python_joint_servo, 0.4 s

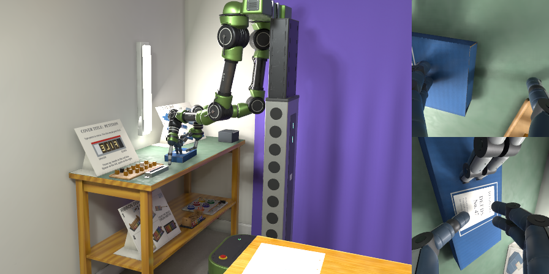R joints -32 -3 93 1 -92 26, 471 -23 70, 61 5 -79, 78 7 62, 30, tips 0 -23 145, 12 23 147, -12 24 147. L joints -20 6 79 -26 -98 -64, 472 104 34, 3 -19 -98, -11 98 -19, 126, tips 0 75 146, 12 -75 146, -12 -74 146. Torso joints 718. Base. Camera -692 2249 618, 40 -90 -19, -91 -41 1
right.servo_j([-0.552, -0.046, 1.627, 0.012, -1.614, 0.461])
right.gripper.move(0.030)
right.move_thumb(0.000, -0.023, 0.145)
right.move_index(0.012, 0.023, 0.147)
right.move_middle(-0.012, 0.024, 0.147)
left.servo_j([-0.352, 0.111, 1.380, -0.457, -1.709, -1.116])
left.gripper.move(0.126)
left.move_thumb(0.000, 0.075, 0.146)
left.move_index(0.012, -0.075, 0.146)
left.move_middle(-0.012, -0.074, 0.146)
torso.move(0.718)
base.move(0.000, 0.000, 0.000)

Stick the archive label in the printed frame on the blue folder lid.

right.servo_j([-0.379, -0.041, 1.667, -0.032, -1.707, -0.362])
right.gripper.move(0.034)
right.move_thumb(0.000, -0.026, 0.146)
right.move_index(0.012, 0.025, 0.147)
right.move_middle(-0.012, 0.025, 0.147)
left.servo_j([-0.377, 0.127, 1.328, -0.495, -1.717, -1.093])
left.gripper.move(0.117)
left.move_thumb(0.000, 0.074, 0.146)
left.move_index(0.012, -0.063, 0.149)
left.move_middle(-0.012, -0.065, 0.149)
